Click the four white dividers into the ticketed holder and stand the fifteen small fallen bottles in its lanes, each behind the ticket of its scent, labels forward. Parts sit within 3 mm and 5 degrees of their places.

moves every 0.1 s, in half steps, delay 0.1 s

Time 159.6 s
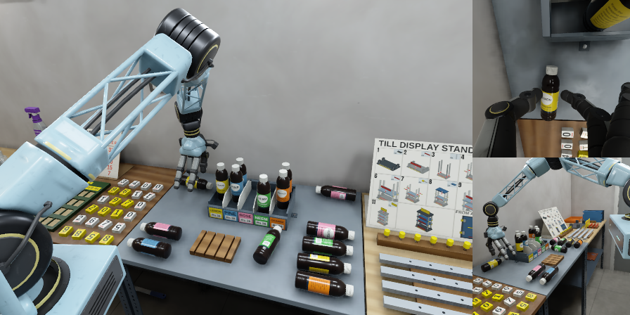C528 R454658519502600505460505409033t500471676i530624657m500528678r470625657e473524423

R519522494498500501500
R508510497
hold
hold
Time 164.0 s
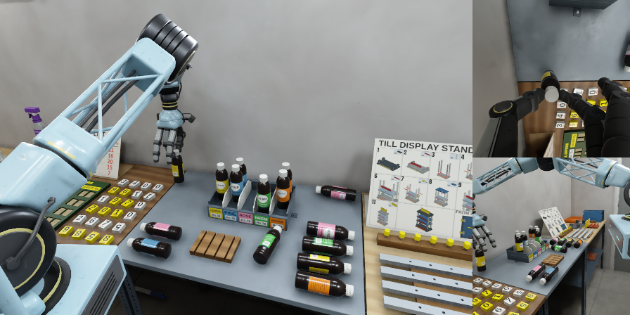C528 R429636532497600493462492408021t500477676i530596676m500522678r470595676e458525433

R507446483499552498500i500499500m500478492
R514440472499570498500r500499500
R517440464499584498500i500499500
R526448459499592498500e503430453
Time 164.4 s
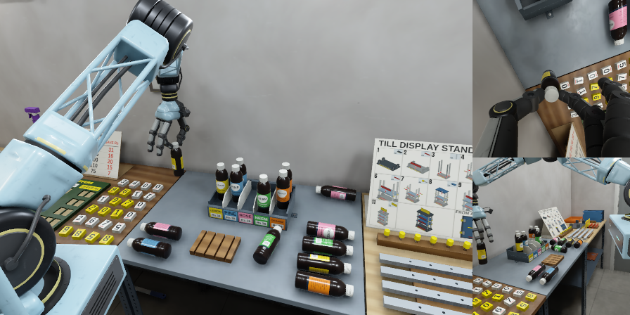C528 R430625528495600495427493432020t500477676i530595676m500521678r470595676e457515428

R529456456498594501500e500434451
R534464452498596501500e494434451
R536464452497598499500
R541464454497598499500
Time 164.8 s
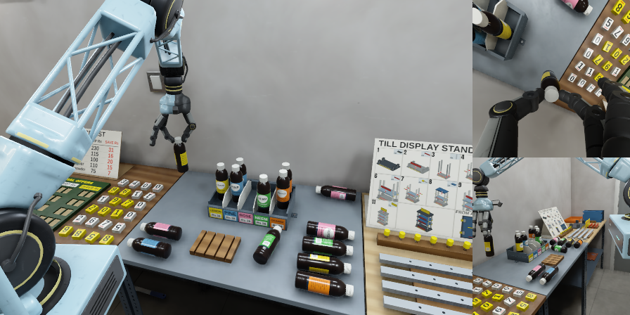C528 R437617518493600499400493497020t500477676i530595676m500521678r470594676e456500417

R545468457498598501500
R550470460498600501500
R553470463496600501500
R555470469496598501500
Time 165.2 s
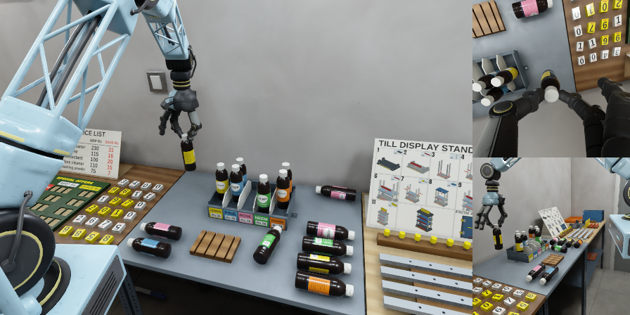C528 R447610509493600503425493566020t500477676i530595676m500521678r470594676e451487407

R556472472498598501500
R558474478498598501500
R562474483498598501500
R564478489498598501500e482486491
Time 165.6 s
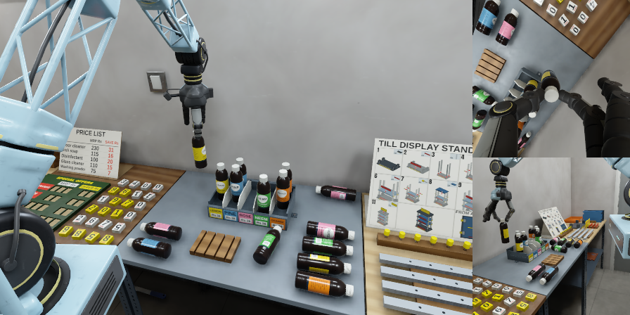C528 R460604504495600506489493599020t500477676i530595676m500521678r470594676e446479401

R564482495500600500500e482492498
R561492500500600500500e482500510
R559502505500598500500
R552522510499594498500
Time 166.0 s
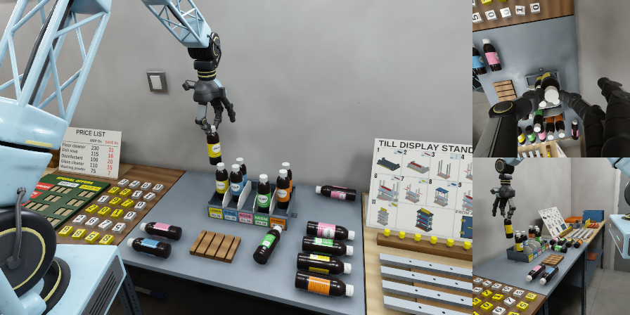C528 R473602503499600508560494580020t500477676i530595676m500521678r470594676e442477401

R542538511499590498500
R527550510502578499500
R517554507502562499500
R509544501501542497500
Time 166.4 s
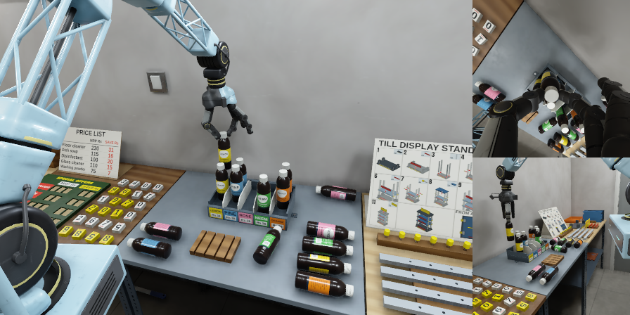C528 R481611505503600507595495530020t500477676i530595676m500521678r470594676e438482409

R503530501501526497500
R498514501
R502502499500502500500
R502498499500500500500
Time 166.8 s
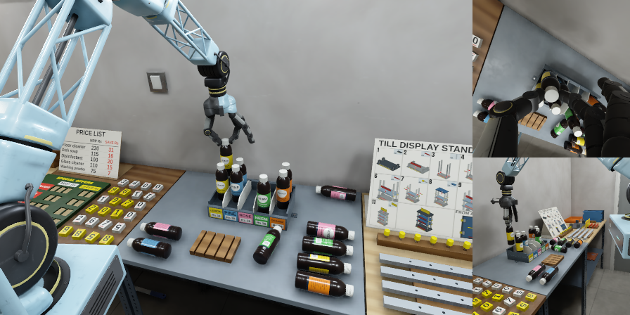C528 R482617506505600507599494513020t500477676i530595676m500521678r470594676e436485413

hold
R497498499
R499500496
R499502492
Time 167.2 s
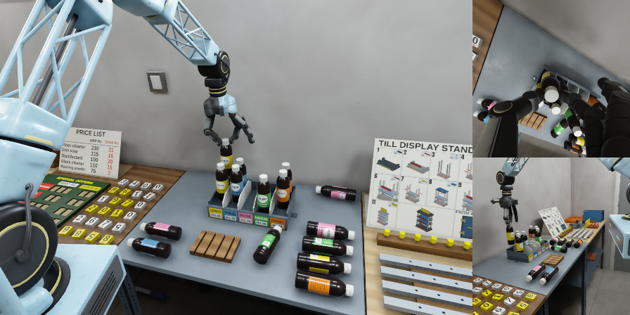C528 R482617506505600507599494513020t500477676i530595676m500521678r470594676e436485413

R497504486
R496506482
R497516486
R499526490
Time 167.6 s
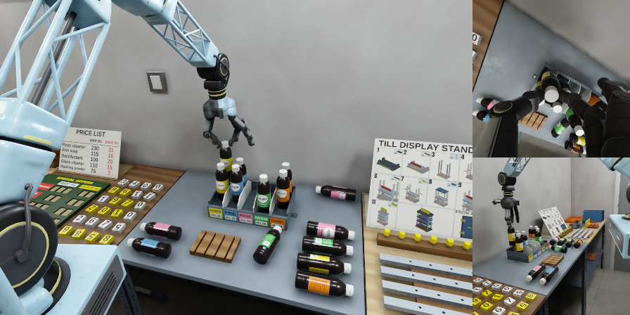C528 R482618503505600507599494513020t500477676i530595676m500521678r470594676e436484412

R498538494
R499540496
R499528498
hold
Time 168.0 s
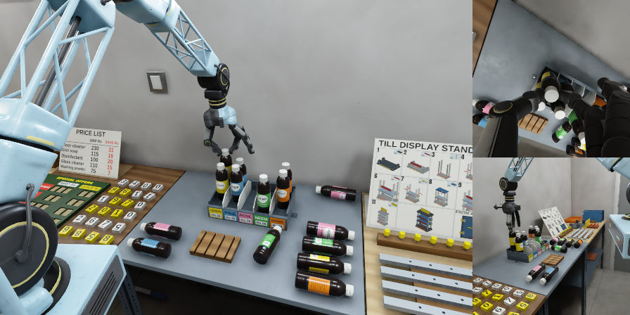C528 R482626502505600507599494513020t500477676i530595676m500521678r470594676e437487414

hold
R500496500502500499500
hold
hold
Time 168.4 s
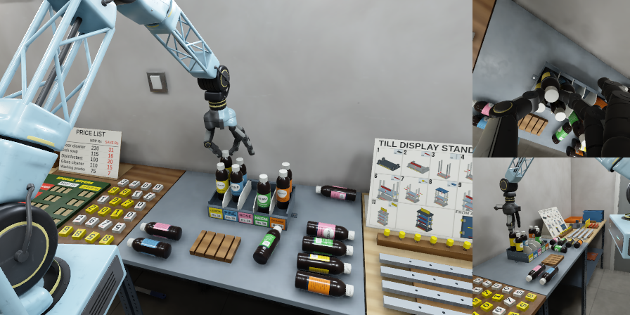C528 R482627502505600508599494513020t500477676i530595676m500521678r470594676e437487415

R500510500
R498520501
R499526503
R499522503499498498500
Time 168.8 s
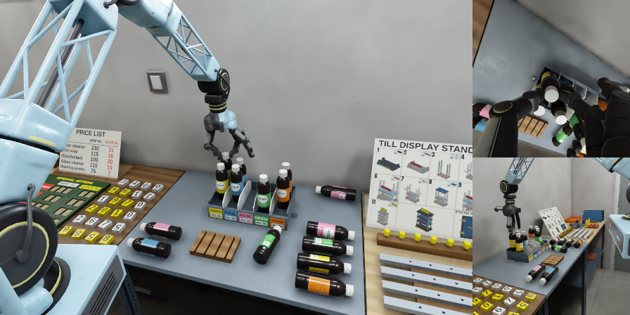C528 R482630502505600508599494513020t500477676i530595676m500521678r470594676e438488416

R501516502
R501510502500500500500
R501506502
R500506500
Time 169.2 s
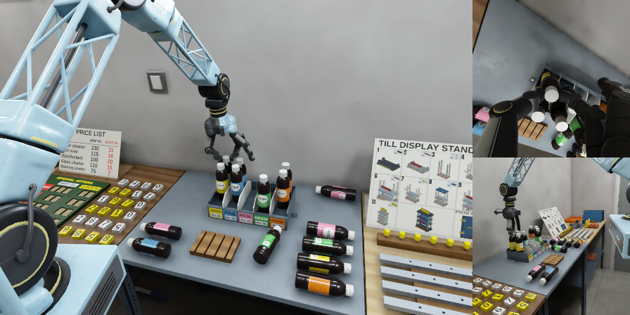C528 R482633503506600507599493514020t500477676i530595676m500521678r470594676e438490418

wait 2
R499498498
R499494498
R497494499
hold
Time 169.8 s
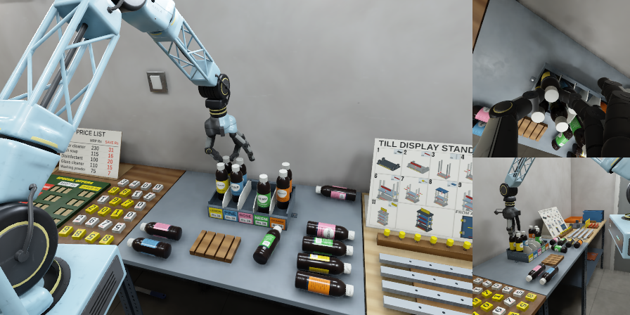C528 R482633503506600507599493514020t500477676i530595676m500521678r470594676e438491418

R499498498
R499502498
R499504498
R500504500
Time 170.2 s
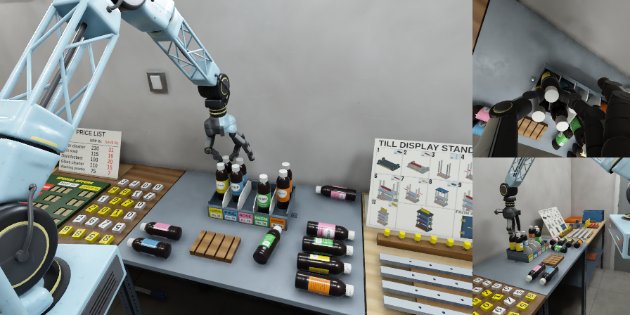C528 R482633502506600507599493514020t500477676i530595676m500521678r470594676e438490418

hold
R500504500
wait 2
R500506500t500507498m500488496
Rt500501500m500499500
Rt500499500m500501500
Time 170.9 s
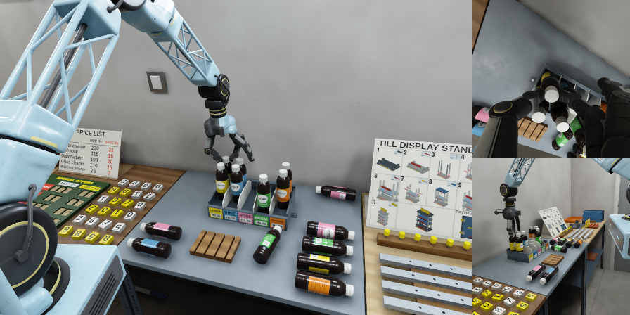C528 R481634502506600507599493514021t500477676i530595676m500522678r470594676e438491418

Rt500499500
R500496500t500499500m500501500
R503480497i500502499m500499500r500502499
R518458485500498500500t500496500m500503500
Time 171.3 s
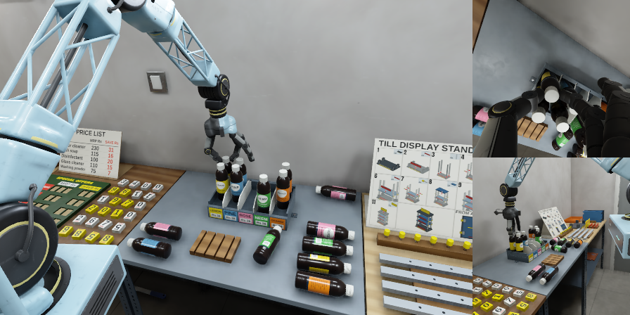C528 R481633502506600507599493514025t500475676i530595676m500524678r470594676e438491418

R539444472500494500500t500494500i500512494m500505500r500512494e521470461
R569450453497484499500t500494500i500516491r500520489e539472453
R591464437497476499500t500497500i500517490m500503500
R601482430499470498500i500515490r500514490
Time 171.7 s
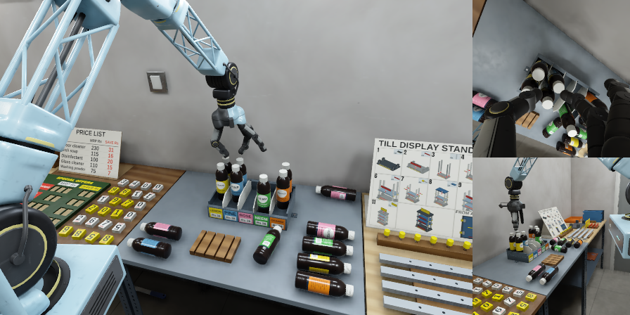C528 R492623495506600507597492522034t500470676i530607670m500528678r470609669e442485411

R604492426499468498500i500512492r500512491
R603502425499468498500i500509493
R604506426499470498500i500506495r500506495
R604512426499470498500r500502498
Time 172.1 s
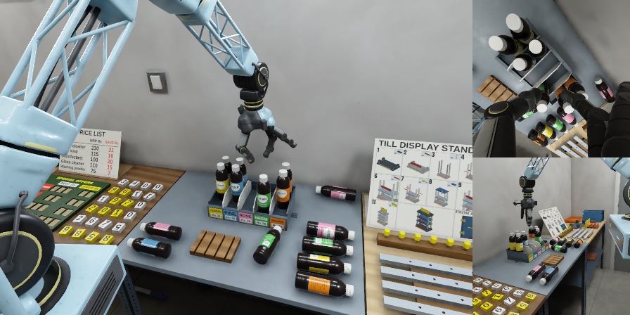C528 R514622479506599508589491544035t500470676i530622660m500529678r470623658e455483400

R602516427499468498500i500505496
R602522427499468496500
R602526427501468496500i500503497
R601532430501470497500
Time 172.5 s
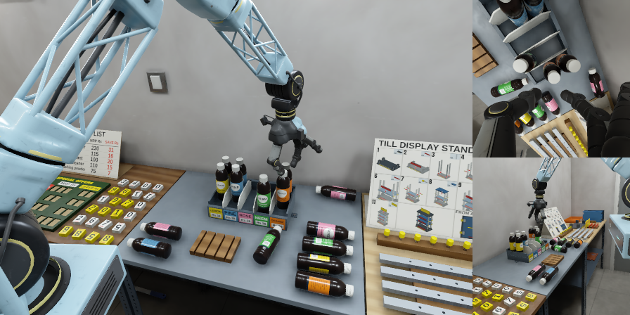C528 R537626464506599509576489564035t500470676i530624657m500529678r470624657e469485391

R601536430501470497500
R599542430501468497500e577540448
R593548432501468497500e577546446
R591558433501470496500e574554451
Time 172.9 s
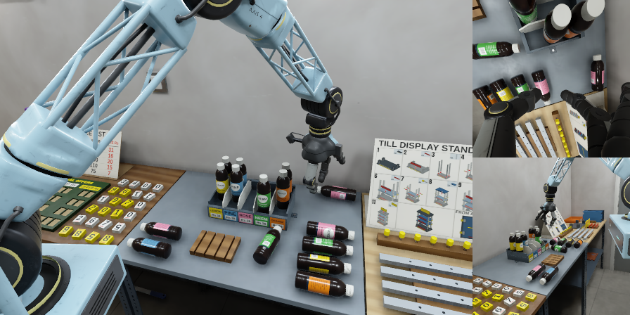C528 R558634448505599511558488580035t500470676i530625657m500529678r470624657e485493381

R587568439502470495500e573560454
R577580446503472497500
R565588455501474497500
R540584469501484497500
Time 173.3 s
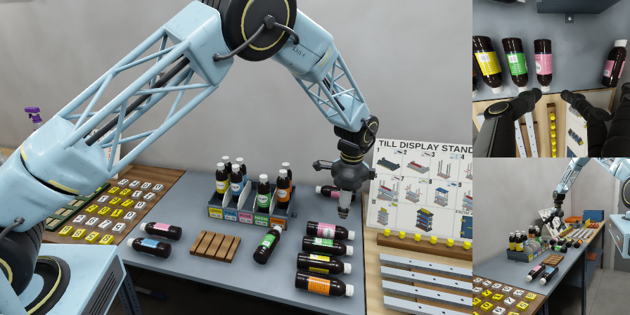C528 R576650436505599513539486591035t500470676i530625657m500529678r470624657e502506371

R518568485501494497500
R505536496
R500512500
hold
